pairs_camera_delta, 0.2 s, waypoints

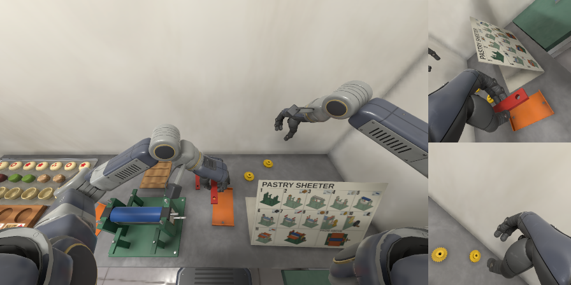R 267 -39 554, 0 67 74, -18 -73 66, 41, tips 15 19 125, 24 74 126, 6 75 126, -10 40 66, -21 39 59. L 2 148 475, 0 66 75, -100 0 0, 16, tips 16 -29 124, 24 -60 125, 8 -60 125, -10 -43 56, -22 -42 51. Base. Head 0 48. Camera 1528, -1 -66 -75

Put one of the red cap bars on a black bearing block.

R: position x=-8 y=+0 z=-4 rotation rx=+0.2 ry=+0.3 rz=-0.4 grip=+1 thumb thumb_x=+0 thumb_y=+0 thumb_z=+0 ring ring_x=+0 ring_y=+0 ring_z=+0 little little_x=+0 little_y=+0 little_z=+0 | L: position x=-8 y=+1 z=-2 rotation rx=+0.2 ry=+0.3 rz=-0.4 grip=-15 thumb thumb_x=+2 thumb_y=-28 thumb_z=-11 index index_x=-3 index_y=+12 index_z=-5 middle middle_x=-2 middle_y=+13 middle_z=-7 ring ring_x=+0 ring_y=+1 ring_z=+0 little little_x=+1 little_y=+1 little_z=+1 | base forward=-16 left=+44 turn_left=+0.0
